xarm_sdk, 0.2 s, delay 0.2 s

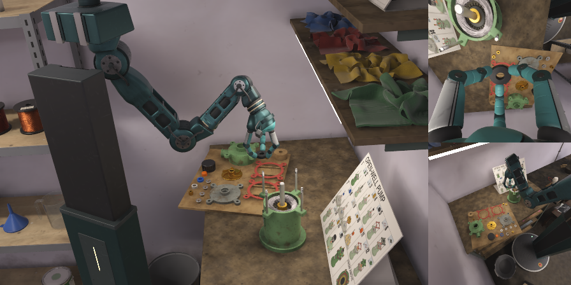R 288 -395 276, 1 0 -100, 18 98 0, 35, tips 0 -24 151, 24 14 152, -23 13 151. Base. Camera -928 -946 1041, 75 46 -47, 48 -87 -8
arm.set_servo_cartesian([287.7, -394.8, 276.2, 179.7, 0.4, 169.5])
arm.set_gripper_position(203)
arm.move_thumb(0.0, -24.2, 151.5)
arm.move_index(23.5, 13.6, 151.6)
arm.move_middle(-22.9, 13.2, 151.4)
base.move(0.0, 0.0, 0.0)

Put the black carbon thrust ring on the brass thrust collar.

arm.set_servo_cartesian([233.1, -471.9, 281.8, 179.9, 0.4, 153.4])
arm.set_gripper_position(117)
arm.move_thumb(0.0, -15.9, 148.2)
arm.move_index(13.2, 8.0, 147.5)
arm.move_middle(-13.1, 6.9, 147.3)
